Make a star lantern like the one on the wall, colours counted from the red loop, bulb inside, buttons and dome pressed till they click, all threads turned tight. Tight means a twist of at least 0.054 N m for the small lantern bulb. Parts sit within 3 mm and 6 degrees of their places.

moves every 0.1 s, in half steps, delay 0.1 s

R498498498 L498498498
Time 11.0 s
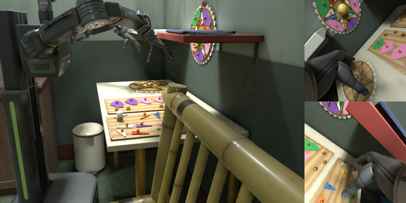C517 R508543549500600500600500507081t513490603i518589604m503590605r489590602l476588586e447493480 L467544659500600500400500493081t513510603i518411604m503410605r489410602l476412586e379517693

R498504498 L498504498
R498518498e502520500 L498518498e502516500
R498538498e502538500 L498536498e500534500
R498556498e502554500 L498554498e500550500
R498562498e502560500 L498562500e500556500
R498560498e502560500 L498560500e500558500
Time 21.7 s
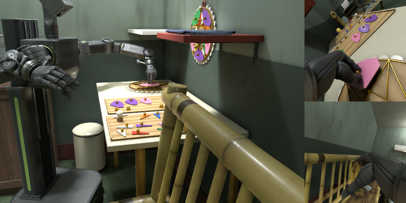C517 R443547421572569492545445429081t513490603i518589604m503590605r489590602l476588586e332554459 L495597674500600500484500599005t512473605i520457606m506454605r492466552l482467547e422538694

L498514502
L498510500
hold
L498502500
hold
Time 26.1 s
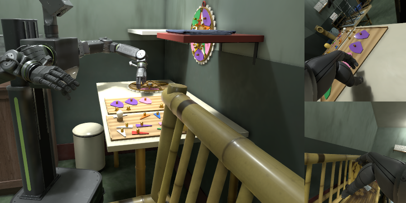C517 R443547421572569492545445429081t513490603i518589604m503590605r489590602l476588586e332554459 L476597636499600501509499600031t513482604i519439605m506439605r492466555l482467550e420537696

L404498332498532500500e553490473
L404498334498530500500e569486460
L406500336496530500500e585482444
L408502344496528500500
L423508370496524500500
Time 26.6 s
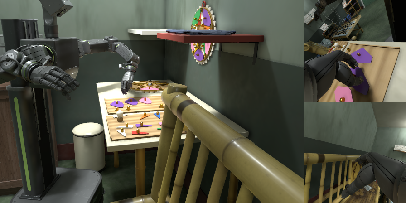C517 R443547421572569492545445429081t513490603i518589604m503590605r489590602l476588586e332554459 L458597604500600501529499596031t513482604i519439605m506439605r492466555l482467550e433533687

L440514401496518500500
L461518439496512500500
L479516468
L490512488
hold
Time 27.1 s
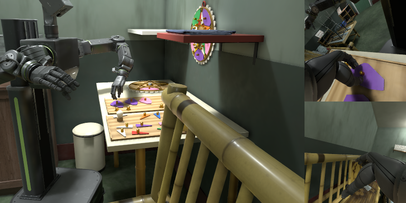C517 R443547421572569492545446429081t513490603i518589604m503590605r489590602l476588586e332554459 L451599591500600500537500593031t513482604i519439605m506439605r492466555l482467550e442534679

hold
hold
hold
L500508500t500498500i501501500m500503500
L500518498500502502500t500495500i501503500m500505500
L500526496i500504500
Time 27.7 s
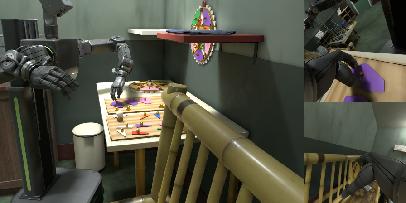C517 R443547421572569492545446429081t513490603i518589604m503590605r489590602l476588586e332554459 L450600590500600500537500593030t513482604i520439605m506440605r492466555l482467550e442534679

L500530498t500496500m500505500e512508486
L500528500t499496500i500504500m500505500
L498522500m500505500
Lt500497500i500503500m500505500
L498506502t500496500i500504500m500505500
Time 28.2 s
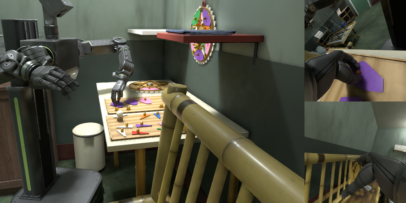C517 R443547421572569492545446429081t513490603i518589604m503590605r489590602l476588586e332555459 L451606590499600500538500592017t512475604i520445605m506448605r492466555l482467550e444536677

Lt500496500m500505500
Lt500495500i500504500m500505500
Lt500495500i500504501m500501500
L498502502t500494500
L498492502t500499499i500505500
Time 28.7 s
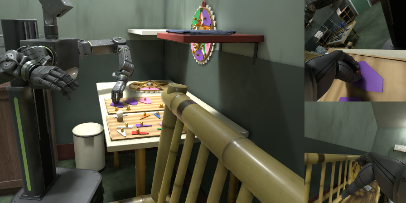C517 R443547421572569492545446429081t513490603i518589604m503590605r489590602l476588586e332555459 L451606590500600500538500592009t512473605i520450605m506453606r492466555l482467550e444536677

L500480504500496500500t500499499i500507499
L502460518500484500500t500495499i500504499m499502499
L505444538500468500500t501491498i499501499m499503498r500500499l500500499
L510448568500444500500r500500498l501500498
L514462592500424500500t501493498m500503499r500500497
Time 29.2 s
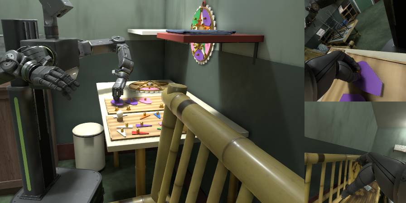C517 R443547421572569492545446429081t513490603i518589604m503590605r489590602l476588586e332555459 L451600593500600500528500596005t512471605i520453606m505453605r492466555l482467549e438533684

L517478610500406500500i499503499l500500498
L519488618500398500500t500495499
L519496622500394500500
L519498624500392500500
L519500626500392500500
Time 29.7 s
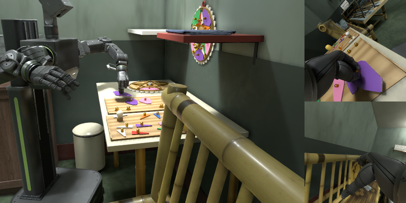C517 R443547421572569492545445429081t513490603i518589604m503590605r489590602l476588586e332555459 L455596612500600500472500596005t512470605i520453606m505453606r492466552l482467547e414537698

L521500626500390500500
L521500628502390500500e380540509
L521500628502390500500e396536502
L521500628502392500500e418534496
L521500626502392500500e438528495
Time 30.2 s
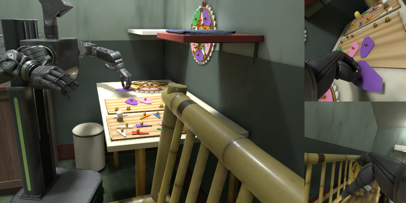C517 R443547421572569492545445429081t513490603i518589604m503590605r489590602l476588586e332554459 L459596637499600499415500552005t512471605i520453606m505453606r492466552l482467547e387546703

L521500628502390500500
L521498628502390500500e480500498
L521498628502390500500e500484502
L521498628502390500500e516470506
L523498627504390500500e532458509
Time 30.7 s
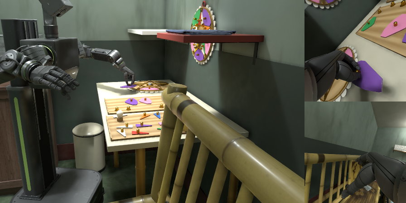C517 R443547421572569492545445429081t513490603i518589604m503590605r489590602l476588586e332554459 L463596661499600498402499481005t512471605i520453606m505453606r492466552l482467547e379548702

L523498623504394500500e546456507
Re500500500 L520498604504410500500e548454505
Re500500500 L516498584504426500500e548448503
Re500502500 L512500568504440500500e546442501
Re500500500 L511500556502450500500e544442497
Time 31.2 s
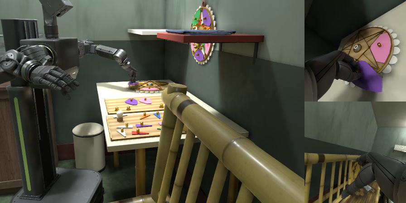C517 R443547421572569492545445429081t513490603i518589604m503590605r489590602l476588586e332554459 L467596684500600499435499424005t512471605i520453606m505453606r492466552l482467547e386540703

L511500544502460500500e542454495
L509504532502470500500e534464495
L504510518500480500500e522480497
L502516510500490500500e516490498
L500518504
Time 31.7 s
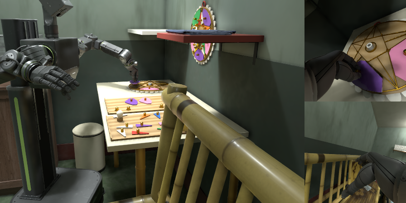C517 R443547421572569492545445429081t513490603i518589604m503590605r489590602l476588586e332554459 L469597692500600500458500409005t512471605i520453606m505453606r492466552l482467547e393531703

L498516502
L498510500
L498506500
hold
hold
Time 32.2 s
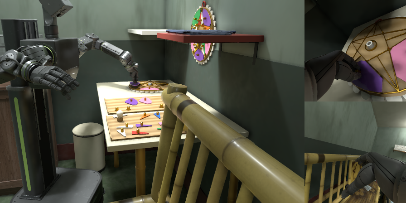C517 R443547421572569492545445429081t513490603i518589604m503590605r489590602l476588586e332554459 L469600693500600500459500409005t512471605i520453606m505453606r492466552l482467547e394531702

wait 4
L500498498
hold
hold
L500500500
hold
hold
L498508502500498500500
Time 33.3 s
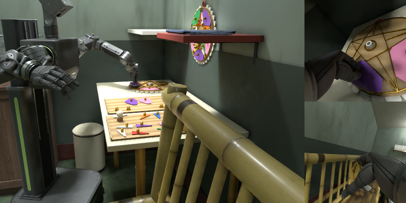C517 R443547421572569492545445429081t513490603i518589604m503590605r489590602l476588586e332554459 L469600693500600500459500409005t512471605i520453606m505453606r492466552l482467547e394531702

L498516502500496502500
L496522502
L498522500500496502500
L498518500
L498514500
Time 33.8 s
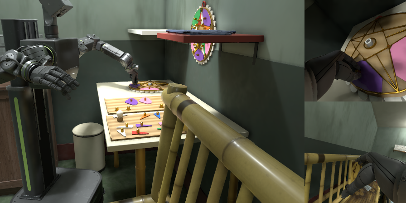C517 R443547421572569492545445429081t513490603i518589604m503590605r489590602l476588586e332554459 L469603693499600500461499408005t512471605i520453606m505453606r492466552l482467547e396533702

hold
L498506500
hold
L500502500
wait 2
Lt500497499i500501499m500501499
L500500500t501500500i500499500m500501500
Lt500501500m500499500
Lt500502500i500498500m500498500
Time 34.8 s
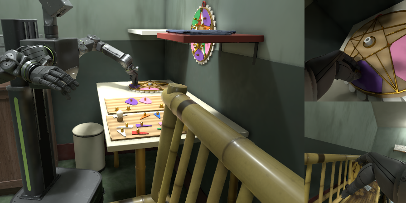C517 R443547421572569492545445429081t513490603i518589604m503590605r489590602l476588586e332554459 L469604693499600500462499408008t512472605i520451605m505452605r492466552l482467547e396533702

Lt500502500i500498500m500497500
L498498500t500503500i500497500m500497500
L498488500t500509500i500492500m500492500r500500501l500500501
L498474496500504500500t500513499i500489500m500489500r500500502
L503456476500514500500t500508499m500491500l500500501
L507442448500530500500t500503500i500496500r500500502l500500501
L512448408500552500500i500499500m500499500l501500502
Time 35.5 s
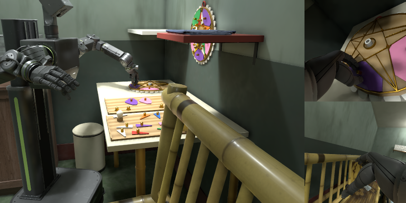C517 R443547421572569492545445429081t513490603i518589604m503590605r489590602l476588586e332554459 L469601692499600500459499409030t512483604i520440605m505440606r492466554l482467548e395532702

L517462372500574500500
L520480345500588500500
L524490329500596500500
L524496323498600500500
L524498321498602500500
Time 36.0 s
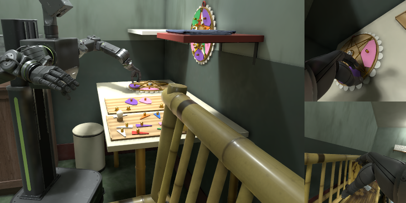C517 R443547421572569492545445429081t513490603i518589604m503590605r489590602l476588586e332554459 L473594668498600501422499437031t512483605i520439605m505439605r492466555l482467550e398535702

L524500321498602498500
L524500321498602498500
L524500321496604498500
L526498319496604498500
L526498319498604498500
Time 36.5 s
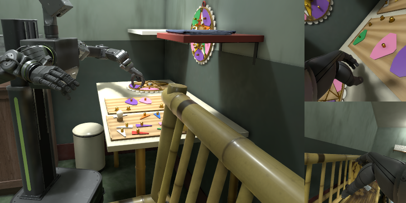C517 R443547421572569492545445429081t513490603i518589604m503590605r489590602l476588586e332554459 L478594633499600501400499501031t512483605i520439605m505439605r492466555l482467550e414551697

L526498319498602498500
L524498319498602498500
L524498319496602500500
L524498319496604500500
L524498319496604500500
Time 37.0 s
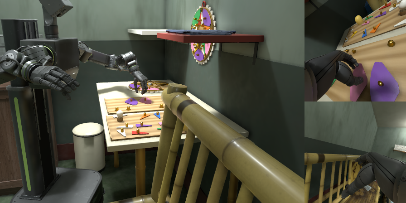C517 R443547421572569492545446429081t513490603i518589604m503590605r489590602l476588586e332554459 L483594598499600502424498565031t512483605i520439605m505439605r492466555l482467550e435565680

L524498319496604498500
L522498319496602498500e592484340
L522500323496600498500e582468330
L520504331496594498500e568454326
L517516360498580498500e546460341
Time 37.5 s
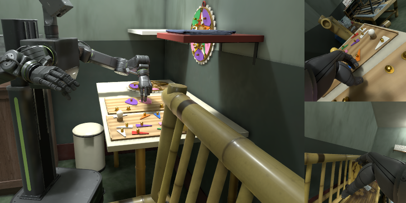C517 R443547421572569492545446429081t513490603i518589604m503590605r489590602l476588586e332554459 L488595559499600501491499600031t512483605i520439605m505439605r492466555l482467550e457565643

L512526394498560498500e527466373
L506528436498538498500e514476418
L503524468e507484458
L502516488
hold
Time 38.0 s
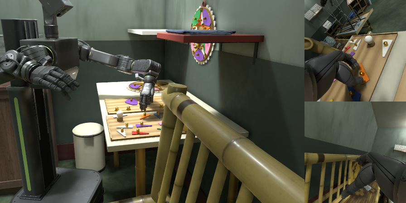C517 R443547421572569492545446429081t513490603i518589604m503590605r489590602l476588586e332554459 L490599542499600501524499597031t512483605i520439605m505439605r492466555l482467550e461560627

L500504500
hold
hold
L498500502
hold
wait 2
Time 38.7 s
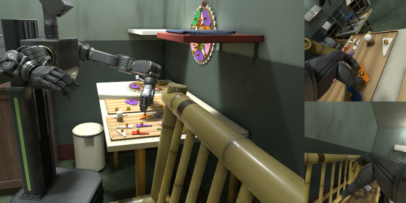C517 R443547421572569492545446429081t513490603i518589604m503590605r489590602l476588586e332554459 L491600542500600500525500597031t512483605i520439605m505439605r492466555l482467550e461560627

L498498504
hold
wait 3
L498508500t500493500i500505500m500505500
L498516500
L500526500t500493500i500506500m500506500
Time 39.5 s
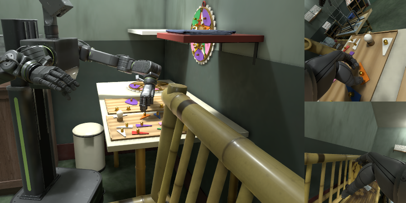C517 R443547421572569492545446429081t513490603i518589604m503590605r489590602l476588586e332554459 L491601542500600500525500597025t512479605i520442606m505442606r492466555l482467550e461560627

L500528502t500494500i500506500m500506500
L500526502t500494500i500506500m500506500
L500520502t500494500i500506500m500506500
L498512502t500494500i500506500m500506500
Lt500494500i500506500m500506500
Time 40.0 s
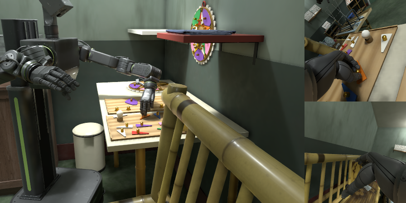C517 R443547421572569492545446429081t513490603i518589604m503590605r489590602l476588586e332554459 L491606542500600500525500597008t512471605i520450606m505451606r492466555l482467550e460563626

Lt500496499i499502499m500502499
Lt501494497i499502498m500502498r500500499l500500499
Lr500500498l500500498
Lt501494498
L498490502r500500498l500500498
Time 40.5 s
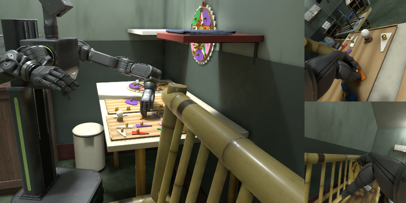C517 R443547421572569492545446429081t513490603i518589604m503590605r489590602l476588586e332554459 L491606542500600500525500597006t512470605i520452605m505452605r492466554l482467549e460563626

L498478506
L503456526498496500500
L505442554498490500500
L510446594498484500500e498476592
L515462630500478500500
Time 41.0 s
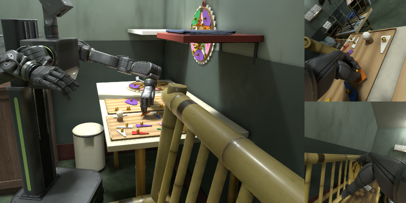C517 R443547421572569492545446429081t513490603i518589604m503590605r489590602l476588586e332554459 L492600546500600500522500598005t512469605i520451605m505452605r492466553l482467547e460560634

L518478656500474500500
L520490668500472500500
L520494674500470502500
L520498676502470502500e441490627
L520498678502470502500e435484620
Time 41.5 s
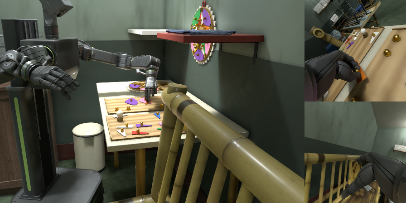C517 R443547421572569492545445429081t513490603i518589604m503590605r489590602l476588586e332554459 L495596573501600499506501600005t512469605i520451605m505452605r492466553l482467547e455559656

L520500678502470500500e431484610
L520500678500470500500e426480602
L520500678500470500500
L520498678500470500500
L520498678502470502500
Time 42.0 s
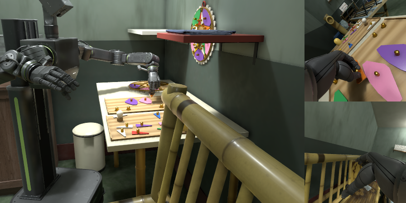C517 R443547421572569492545445429081t513490603i518589604m503590605r489590602l476588586e332554459 L500596607500600499485501599005t512469605i520451605m505452605r492466553l482467547e441556678

L520498676502468502500
L520500676502468500500
L520498676500470500500
L520500676502470500500
L520498676502470500500e469478523
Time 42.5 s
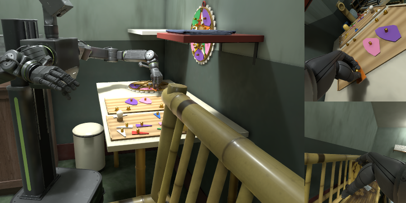C517 R443547421572569492545445429081t513490603i518589604m503590605r489590602l476588586e332554459 L505596646500600499463501593005t512469605i520451605m505452605r492466553l482467547e427552690

L520500674502470500500
L518498668502470500500
L518498654500472500500
L513498620502478500500
L508502582502486500500
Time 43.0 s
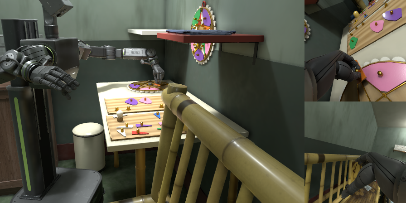C517 R443547421572569492545445429081t513490603i518589604m503590605r489590602l476588586e332554459 L509596676500600499447501584005t512469605i520451605m505452605r492466553l482467547e425550692

L503508544502492500500
L502514520
L500518506
L500516502
L500512500
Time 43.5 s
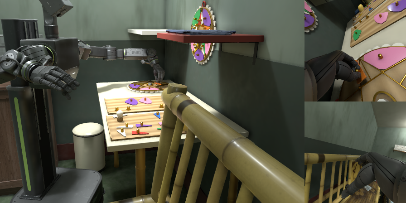C517 R443547421572569492545445429081t513490603i518589604m503590605r489590602l476588586e332554459 L510598686500600499441500581005t512469605i520451605m505452605r492466553l482467547e427551691

hold
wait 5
L498498498
hold
hold
hold
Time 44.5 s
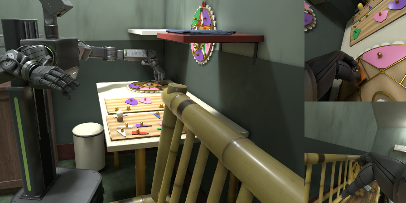C517 R443547421572569492545445429081t513490603i518589604m503590605r489590602l476588586e332554459 L510600686500600500441500581005t512469605i520451605m505452605r492466553l482467547e427551691

L498506500500504498500
L498514500500510498500
L500520500500510500500
L500522502
L500520502
L498516500500502500500
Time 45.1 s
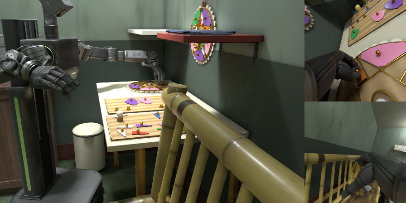C517 R443547421572569492545445429081t513490603i518589604m503590605r489590602l476588586e332554459 L510603686500600500445500583005t512469605i520451605m505452605r492466553l482467547e429553689

hold
hold
hold
L498500500
hold
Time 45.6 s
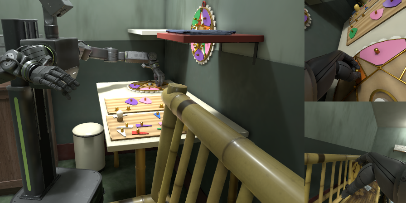C517 R443547421572569492545445429081t513490603i518589604m503590605r489590602l476588586e332554459 L510604686500600500445500584005t512469605i520451605m505452605r492466553l482467547e429553689

hold
L498498500t500498499i500501500m500501499
Lt500501500i500501500m500501500
Li500499500m500499500
Lt500502500i500498500m500498500
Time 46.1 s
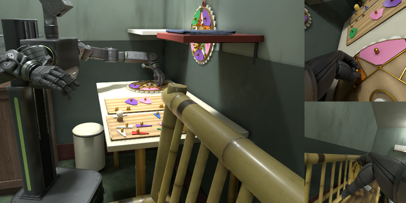C517 R443547421572569492545445429081t513490603i518589604m503590605r489590602l476588586e332554459 L510604686500600500445500584007t512470605i520451605m505451605r492466553l482467547e429553689

Lt500502500i500497500m500497500
L498496500t500503500i500497500m500497500
L498486500t500508500i500492500m500492500r500500501l500500501
L498474496t500510500i500491500m500491500r500500502
L491460476l500500501
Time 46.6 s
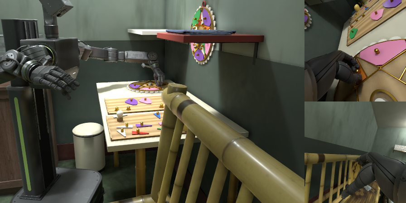C517 R443547421572569492545445429081t513490603i518589604m503590605r489590602l476588586e332554459 L510603686500600500445500584019t512476605i520444605m505445605r492466553l482467547e429553689

L485452450l500500501
L476460409500498500500r500500501l500500501
L467474375l500500501
L460488347l500500501e461482523
L456494331498498500500
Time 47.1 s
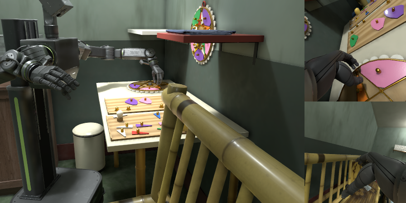C517 R443547421572569492545445429081t513490603i518589604m503590605r489590602l476588586e332554459 L506596669500600501444499583030t512482605i520439605m505440605r492467555l482467549e422550694

L454498325l500500501
L452498321496498500500
L452498321496496500500
L452498323
L454498325
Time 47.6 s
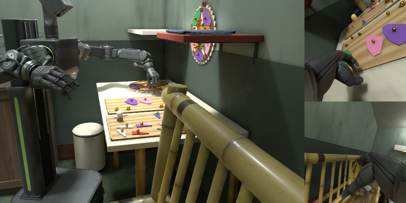C517 R443547421572569492545445429081t513490603i518589604m503590605r489590602l476588586e332554459 L498596638500600501443499582030t512482605i520439605m505440605r492467555l482467550e421549694

L456500335498498498500
L463506363
L472512395
L481516436
L489516466
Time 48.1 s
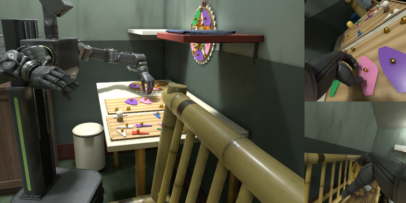C517 R443547421572569492545446429081t513490603i518589604m503590605r489590602l476588586e332554459 L491598609500600501442500581030t512482605i520439605m505440605r492467555l482467550e432555686

hold
L498506498
hold
L500502502
hold
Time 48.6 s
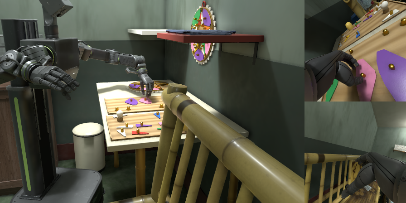C517 R443547421572569492545446429081t513490603i518589604m503590605r489590602l476588586e332554459 L490600607500600500442500581030t512482605i520439605m505440605r492467555l482467550e432556686

hold
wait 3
L496508504500498500500t501494500i500506500m500505500
L494516506
L494526506t500494500i499506500m500506500e496500502
L496528506t500495500i499506500m500506500
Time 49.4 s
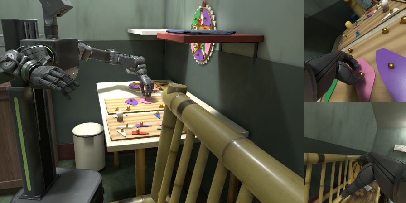C517 R443547421572569492545446429081t513490603i518589604m503590605r489590602l476588586e332554459 L490601607500600500441500581021t513477605i520444606m505444606r492467555l482467550e432557686

L498526504t500496500i500506500m500506500
L498522502t500495500i500506500m500506500
Lt500495500i500506500m500506500
Lt500495500i500506500m500506500
Lt500499500i500503500m500506500
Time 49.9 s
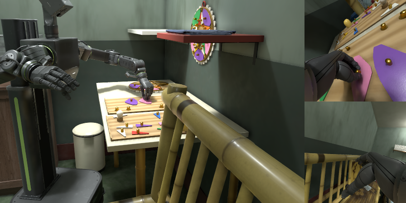C517 R443547421572569492545445429081t513490603i518589604m503590605r489590602l476588586e332554459 L490606608500600500441500581007t513472605i520452606m505452606r492467555l482467550e431557686

Lt500495498i499503498m500502498l500500499
Lr500499498l500500498
L498498502
L498488502i500502500l501500498
L498476506500498500500
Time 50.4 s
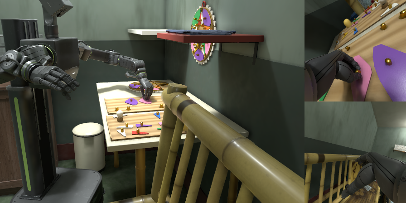C517 R443547421572569492545446429081t513490603i518589604m503590605r489590602l476588586e332554459 L490606608500600500441500581006t512471604i520453605m506453605r492466553l482467548e431557686

L497456524500488500500r499500499
L495442552500476500500
L490448592500458500500
L487462626500440500500
L484480652500428500500
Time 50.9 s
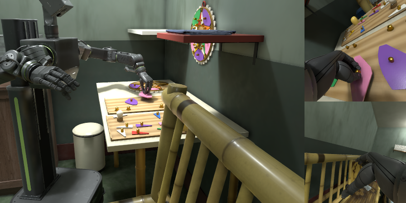C517 R443547421572569492545446429081t513490603i518589604m503590605r489590602l476588586e332554459 L489597620500600500427500568006t512471604i521453606m506453605r491466552l482467547e423551693

L484488664500422500500
L484494670500420500500
L484496672500418500500
L484498672500418500500
L484498672500418500500
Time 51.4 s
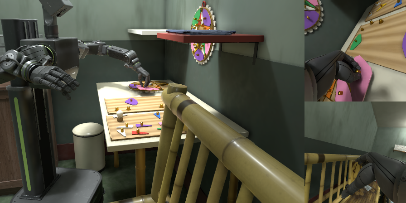C517 R443547421572569492545445429081t513490603i518589604m503590605r489590602l476588586e332554459 L486596649500600500403500525006t512471604i521453606m506453605r491466552l482467547e407542700

L484498674500416500500t501496499i499503498r500500499
L484498674502416500500
L482498674502416500500e458478503
L482500676502416500500
L484498676502416500500
